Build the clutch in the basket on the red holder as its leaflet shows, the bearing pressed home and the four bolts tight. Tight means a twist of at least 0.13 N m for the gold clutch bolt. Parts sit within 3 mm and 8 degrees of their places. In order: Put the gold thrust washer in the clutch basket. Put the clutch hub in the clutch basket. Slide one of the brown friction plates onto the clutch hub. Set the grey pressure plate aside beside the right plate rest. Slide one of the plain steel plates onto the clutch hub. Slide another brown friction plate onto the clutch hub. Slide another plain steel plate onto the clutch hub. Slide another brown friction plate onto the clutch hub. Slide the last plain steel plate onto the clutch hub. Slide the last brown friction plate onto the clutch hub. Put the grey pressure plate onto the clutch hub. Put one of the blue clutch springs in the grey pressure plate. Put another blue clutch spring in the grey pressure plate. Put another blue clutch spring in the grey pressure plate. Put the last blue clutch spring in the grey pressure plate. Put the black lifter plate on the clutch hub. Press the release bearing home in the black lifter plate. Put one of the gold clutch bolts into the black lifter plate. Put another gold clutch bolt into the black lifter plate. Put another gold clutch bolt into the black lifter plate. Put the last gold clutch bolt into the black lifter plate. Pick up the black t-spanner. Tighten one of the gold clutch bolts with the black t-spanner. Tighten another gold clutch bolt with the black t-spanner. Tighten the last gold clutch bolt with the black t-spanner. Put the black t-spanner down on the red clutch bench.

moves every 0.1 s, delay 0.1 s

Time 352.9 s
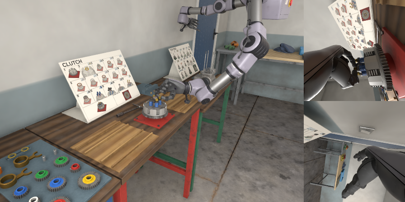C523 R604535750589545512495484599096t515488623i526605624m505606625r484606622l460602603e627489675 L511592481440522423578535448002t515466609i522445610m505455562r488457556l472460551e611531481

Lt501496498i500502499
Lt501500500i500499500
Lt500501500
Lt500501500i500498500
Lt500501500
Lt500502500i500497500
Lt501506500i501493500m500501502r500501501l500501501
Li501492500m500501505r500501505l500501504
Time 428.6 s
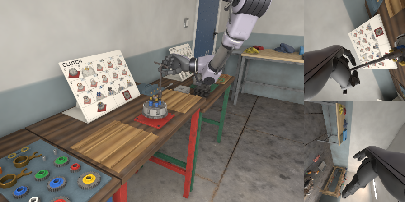C523 R684493674580545461550484585096t515488623i526605624m505606625r484606622l460602603e662447598 L510560482409519463540515409008t516469609i522439610m505456566r488459559l472461553e576489430

Lm500500505r500501504l500501504
Lm500500505l500501504
hold
hold
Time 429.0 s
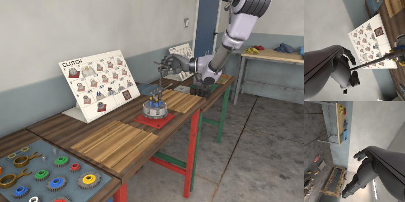C523 R684493674580545461550484585096t515488623i526605624m505606625r484606622l460602603e662447598 L510560482409519463540515409008t515469609i522437610m505456573r489460565l473462558e576489430

L508498503
L516496507
L521494509
L520491508
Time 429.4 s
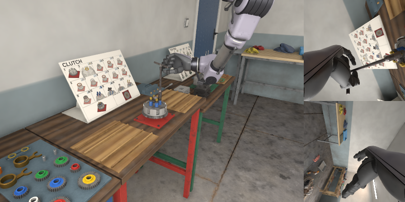C523 R684493674580545461550484585096t515488623i526605624m505606625r484606622l460602603e662447598 L514559483409519463540515409008t515469609i522437610m505456574r489460566l473462559e579489430

L518489507
L515489506
L508494504
L502498501
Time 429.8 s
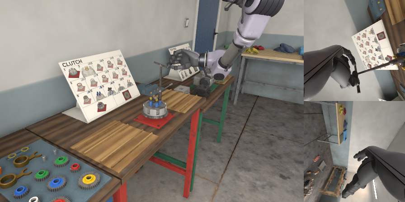C523 R684493674580545461550484585096t515488623i526605624m505606625r484606622l460602603e662447598 L522555486409519463540515409008t515469609i522437610m505456574r489460566l473462559e586488429

hold
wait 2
Lt500503504i500495506m500501504
Lt500514512i501482514m500496522
Lt500529516i503467515m500473543
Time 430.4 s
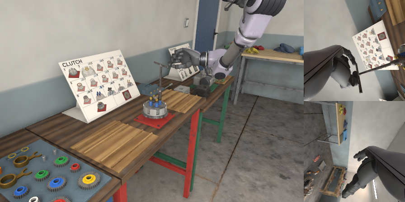C523 R684493674580545461550484585096t515488623i526605624m505606625r484606622l460602603e662447598 L522554487409519463540515409011t515471611i522434614m505457577r489460566l473462559e586488428

Lt500535510i503468508m500448544
Lt500528502i502477499m500445526
Lm500465506
Lm500484500
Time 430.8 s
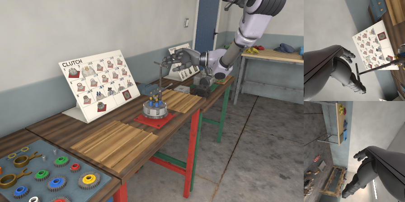C523 R684493674580545461550484585096t515488623i526605624m505606625r484606622l460602603e662447598 L522554487409519463540515409093t515508624i526398625m505404626r489460566l473462559e586488428

Lt500502499m500494500
hold
L501500503501500498500t500494501i500500499m500504500
L502499512503499493500t500491502i500502500
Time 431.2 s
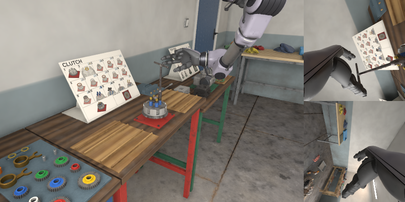C523 R684493674580545461550484585096t515488623i526605624m505606625r484606622l460602603e662447598 L522554487409519463540515409096t515511623i525399626m505394625r489460566l473462559e586488428

L503498523505499487500t500490501m500505500
L504497534508500482500i500499499m500505500
L505497539510500478500t500496500i500497498m500505500
L506496542510499476500t500495500i500496498m500505500
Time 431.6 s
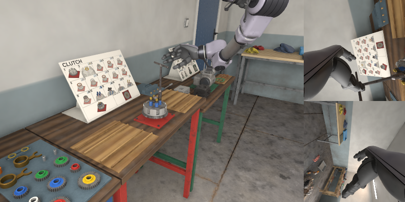C523 R684493674580545461550484585096t515488623i526605624m505606625r484606622l460602603e662447598 L524555498416542465544514411083t515501624i525405627m505401625r489460566l473462559e588489429

L505496542510499476500t500494500i501491498m500505500
L505496542511500476500m500505500
L504496541511500477500t500495500m500505500
L503497541510499477500t500495500m500505500
